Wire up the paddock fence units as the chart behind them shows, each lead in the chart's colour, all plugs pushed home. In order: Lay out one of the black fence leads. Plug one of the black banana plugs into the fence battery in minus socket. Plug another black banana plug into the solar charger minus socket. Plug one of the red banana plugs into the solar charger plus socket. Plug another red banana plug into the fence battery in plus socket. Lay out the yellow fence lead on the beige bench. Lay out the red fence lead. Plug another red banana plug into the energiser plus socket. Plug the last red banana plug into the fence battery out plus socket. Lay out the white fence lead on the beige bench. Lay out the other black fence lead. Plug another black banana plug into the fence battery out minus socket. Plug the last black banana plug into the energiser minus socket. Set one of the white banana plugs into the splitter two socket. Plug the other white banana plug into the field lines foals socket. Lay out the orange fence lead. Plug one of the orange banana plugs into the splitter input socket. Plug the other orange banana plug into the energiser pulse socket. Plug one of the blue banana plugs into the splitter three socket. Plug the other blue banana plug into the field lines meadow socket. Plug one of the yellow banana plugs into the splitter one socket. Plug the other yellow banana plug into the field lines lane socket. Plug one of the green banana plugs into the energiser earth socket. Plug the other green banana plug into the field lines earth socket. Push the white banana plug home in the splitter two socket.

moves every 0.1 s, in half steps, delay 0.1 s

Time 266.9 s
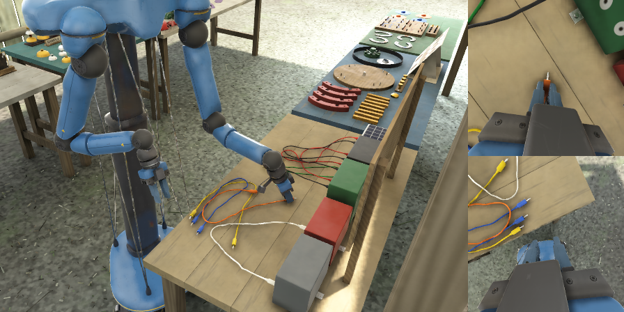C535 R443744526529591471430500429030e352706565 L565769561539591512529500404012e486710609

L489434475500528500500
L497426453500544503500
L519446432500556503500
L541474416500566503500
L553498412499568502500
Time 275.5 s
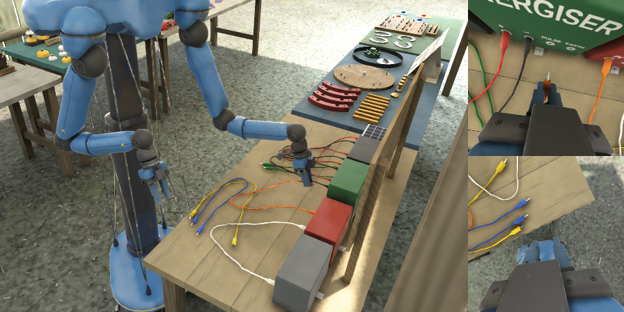C535 R443744526529591471430500429030e352706565 L586754566530594484454500411012e498707613

L537530482500506500500
L517520490
L502506497
hold
hold
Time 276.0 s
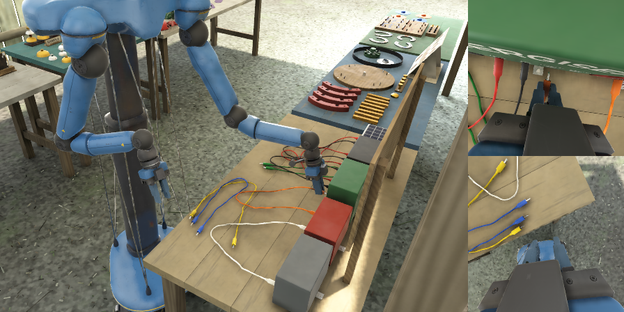C535 R444744526529591471430500429030e352706565 L596760562529594483450500413012e507701609

hold
L506500495
L511500491
L511498491
L510498493
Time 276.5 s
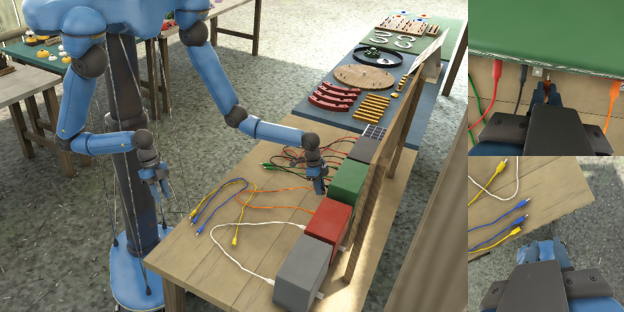C535 R444744526529591471430500429030e352706565 L597760561529594483450500413012e509700607

L509500494
L511500495500500500500
L509502494
hold
hold
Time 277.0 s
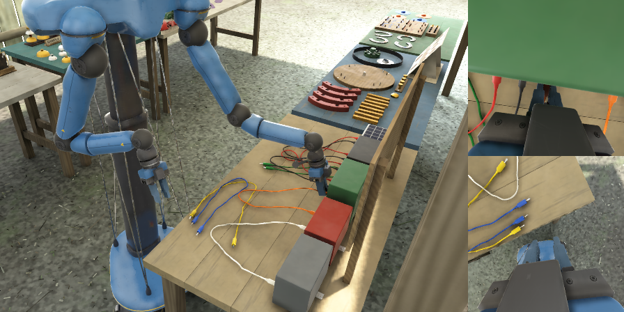C535 R443744526529591471430500429030e352706565 L599760560529594483451500413012e511698606

L513500492
L522500486500500497500
L530500482498500496500
L535500478496500492500
L534500480
